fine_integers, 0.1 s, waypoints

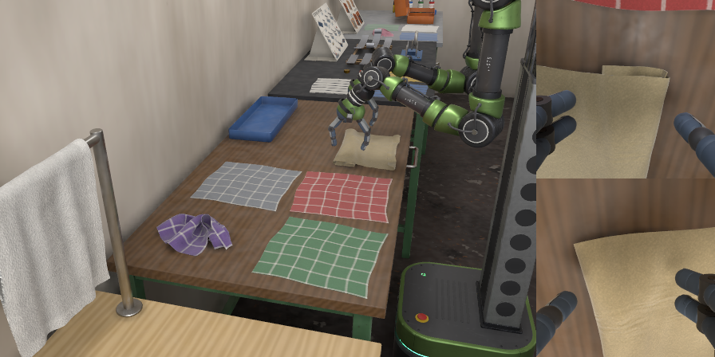R 447 -127 913, 1 1 -100, -100 1 -1, 80, tips 0 -49 146, 12 48 147, -12 48 146. L 451 101 912, 1 0 -100, 100 -1 1, 80, tips 0 49 146, 12 -48 146, -12 -48 147. Base. Camera 252 1702 1585, 26 -86 -45, -96 -28 -3
44723,-12683,91262,-21984,22292,-9,7980,0,-4899,14572,1152,4799,14680,-1151,4781,14637,45105,10094,91228,22246,22101,148,7964,0,4881,14570,1152,-4784,14639,-1152,-4802,14694,0,0,0

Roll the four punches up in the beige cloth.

45473,-12824,91174,-22019,22334,56,8034,0,-4841,14554,1151,4837,14679,-1152,4720,14629,45824,10263,91137,22302,22179,71,7973,0,4823,14561,1152,-4723,14630,-1151,-4840,14693,-18,-38,1
